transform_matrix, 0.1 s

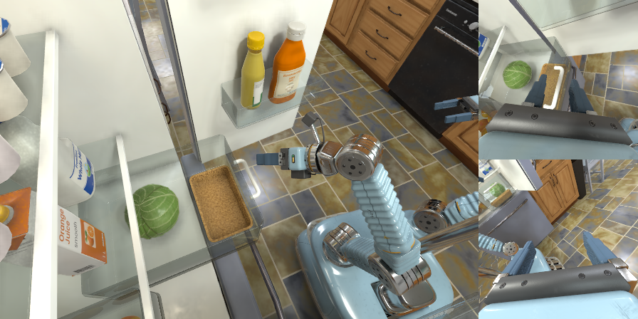R 385 -307 49, 33 85 -41, 85 -45 -26, 94. L 256 498 206, 54 56 -62, 20 -81 -55, 45. Camera -46 668 721, 52 -16 -84, -26 -97 2
right matrix: 0.402 0.855 0.329 0.385 0.263 -0.452 0.852 -0.307 0.877 -0.256 -0.407 0.049; gripper: 0.094
left matrix: 0.816 0.202 0.542 0.256 -0.174 -0.807 0.564 0.498 0.551 -0.554 -0.623 0.206; gripper: 0.045

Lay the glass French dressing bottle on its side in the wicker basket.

right matrix: 0.402 0.855 0.329 0.385 0.264 -0.452 0.852 -0.307 0.877 -0.255 -0.407 0.049
left matrix: 0.710 0.230 0.666 0.264 -0.180 -0.855 0.487 0.495 0.681 -0.465 -0.566 0.227; gripper: 0.056
